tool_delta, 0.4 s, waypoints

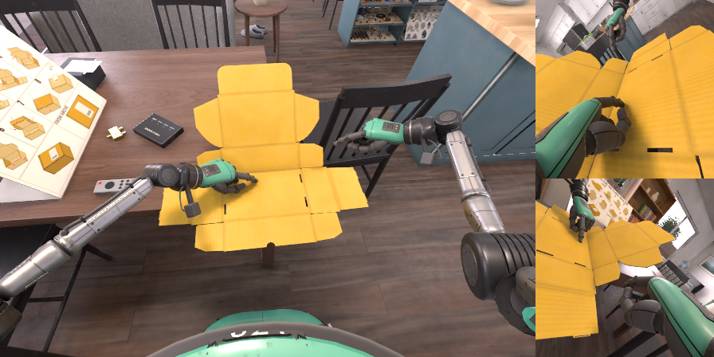R 259 527 467, -31 94 14, -85 -34 40, 0, tips 33 78 95, 29 110 122, 6 40 64, -10 38 59, -22 37 55. L -95 582 366, 18 98 12, -82 22 -53, 0, tips 33 -78 95, 29 -115 119, 5 -40 64, -10 -38 58, -22 -38 54. Base. Head -4 50. Camera 1324, 1 82 58, 100 -1 0

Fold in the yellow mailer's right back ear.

R515524542497500502501t500500500i500500500m500500500r500500500l501500500 L502506517493500500500t500500500i498517506m500500500r500500501l500500500 B500500500 E500500
